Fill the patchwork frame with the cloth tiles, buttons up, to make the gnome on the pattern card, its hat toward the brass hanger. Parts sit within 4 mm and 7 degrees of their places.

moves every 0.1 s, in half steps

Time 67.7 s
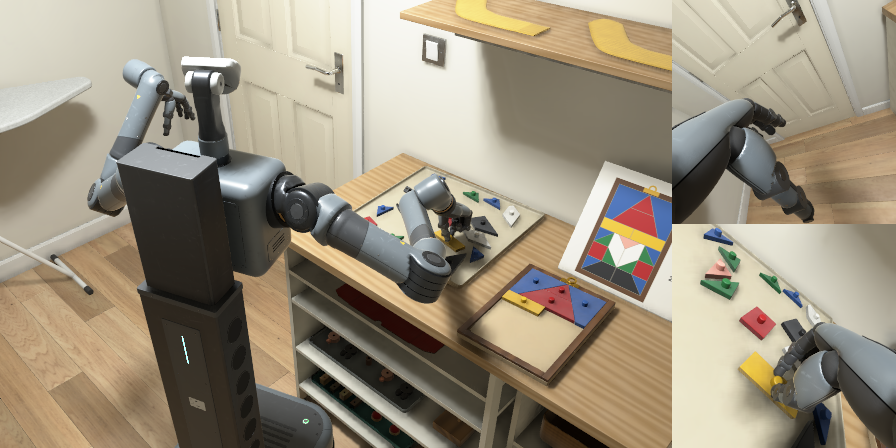C534 R574766625500600500575500566001t517533623i525559625m506544573r487540565e544716519 L373716707501600501460501408096t517513622i529394623m506393625r482393621e336738635

R500482500m500500497r500500497
R501464498
R504452493
R510448484
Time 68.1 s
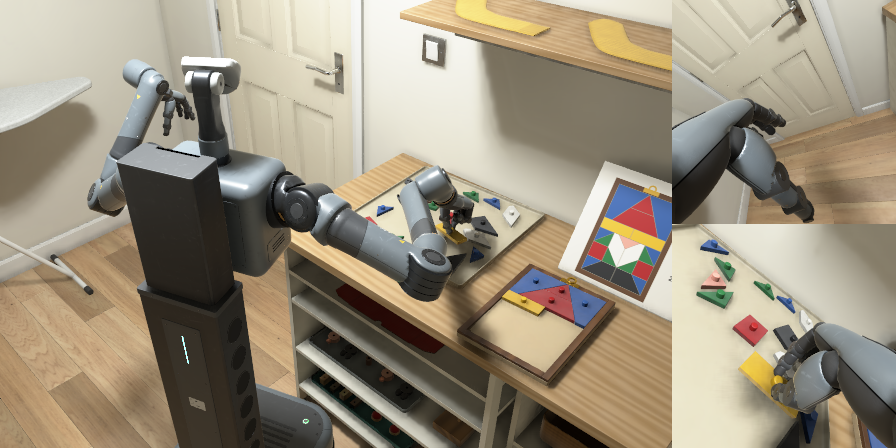C534 R575758624501600500575500566001t517534623i525559625m506544571r487540563e544714518 L373716707501600501460501408096t517513622i529394623m506393625r482393621e336738635

R525462461499496502500
R540482436499494502500
R556494411500492500500
R567500396500492500500
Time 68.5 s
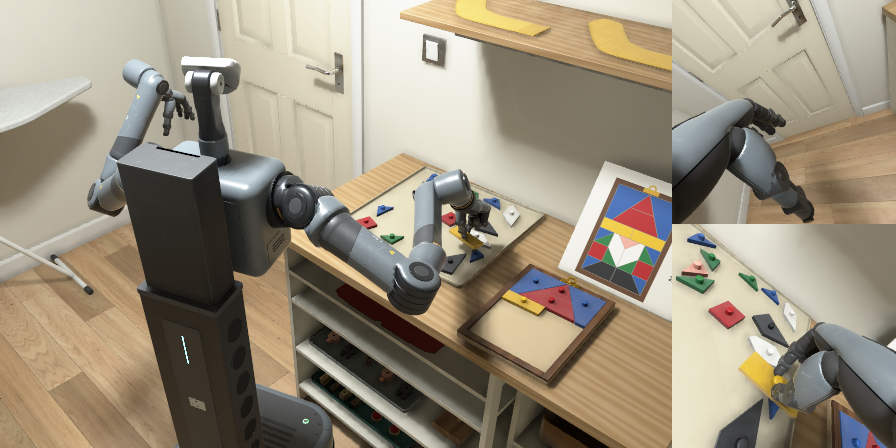C534 R585754609500600500572500570001t517534623i525559625m506544571r487540563e537714509 L373716707501600501460501408096t517513622i529394623m506393625r482393621e336738635

R570502390500492500500e450504447
R570500390500490500500e457498458
R572500391500490500500e465494466
R572500391498490499500
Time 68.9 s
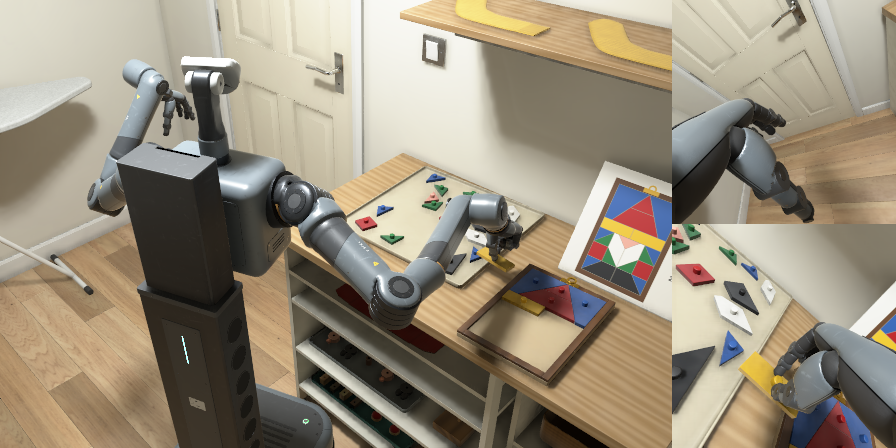C534 R601754584500600501567500574001t517534623i525559625m506544571r487540563e528715499 L373716707501600501460501408096t517513622i529394623m506393625r482393621e336738635

R570500390498490499500
R570500390500492500500
R570500390500492500500
R570500392498490499500
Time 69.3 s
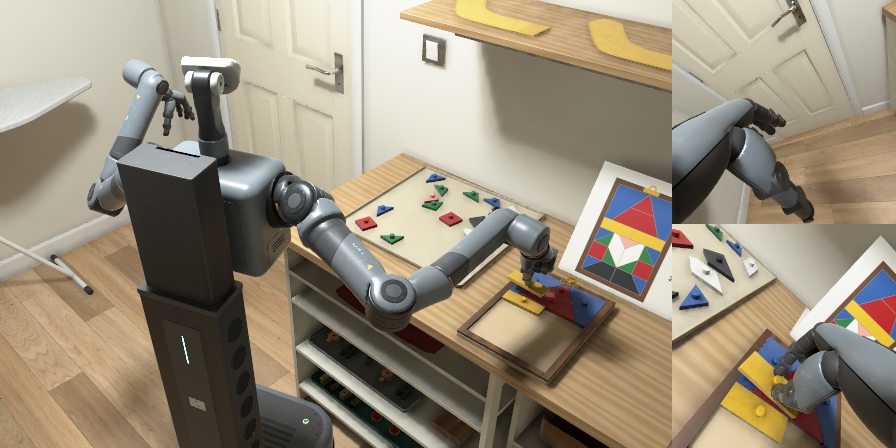C534 R616754560500600501562500579001t517534623i525559625m506544571r487540563e525714497 L373716707501600501460501408096t517513622i529394623m506393625r482393621e336738635

R569502396498490499500
R563506403498492499500
R548514426498494499500
R532520450498496499500
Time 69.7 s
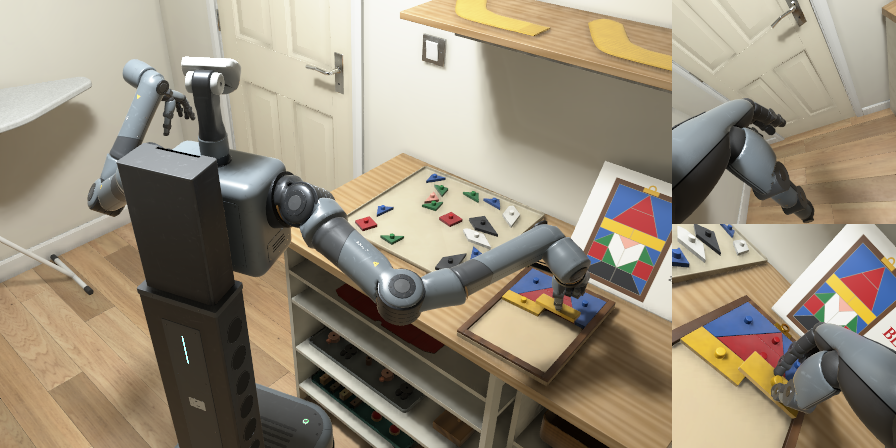C534 R628756542500600500557500582001t517534623i525559625m506544571r487540563e530714501 L373716707501600501460501408096t517513622i529394623m506393625r482393621e336738635

R517520474
R506516491
hold
hold
